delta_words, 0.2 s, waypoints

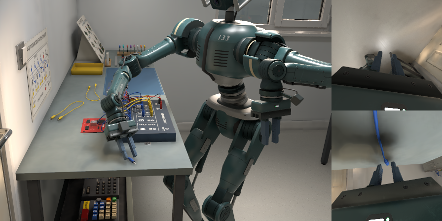R -106 603 1108, 40 70 -59, 83 0 55, 26. L 328 448 944, 8 99 -15, -91 1 -41, 26. Base. Camera 628, 1 36 93, 100 -4 0

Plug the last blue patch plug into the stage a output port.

R down 6 L right 0
